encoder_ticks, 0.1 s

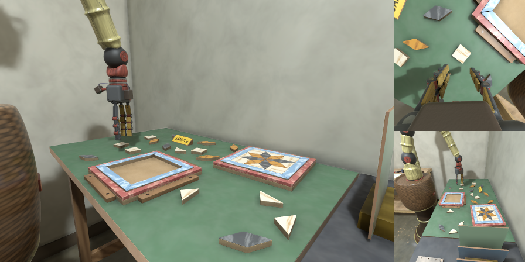R joints -24 15 40 100 -1 25 70, 472 192 892, 0 -1 -100, -72 -70 0, 58. Torso joints 288. Camera 206 -588 1059, 62 76 -20, 78 -63 0
1779,2220,2502,3188,2038,2329,2848,58,288

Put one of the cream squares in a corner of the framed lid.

1735,2272,2496,3135,2064,2331,3028,58,288
